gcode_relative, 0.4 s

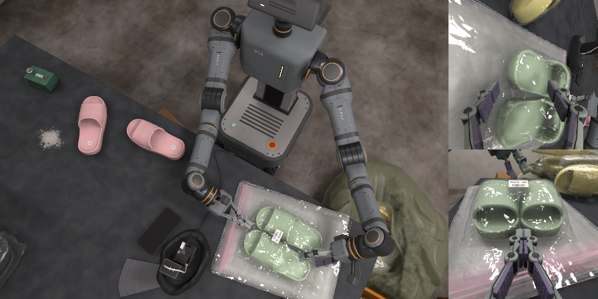R 657 213 39, 5 93 -35, 100 -5 0, 0. L 660 449 60, 51 -51 -69, 23 -69 68, 80. Camera 869 249 1250, -31 -18 -93, -51 86 0

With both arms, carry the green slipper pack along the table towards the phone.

T1 G91 G1 X0.1 Y0.5 Z9.2
T2 G91 G1 X0.5 Y-2.9 Z9.3 A0.0 B0.0 C0.0 S77.3
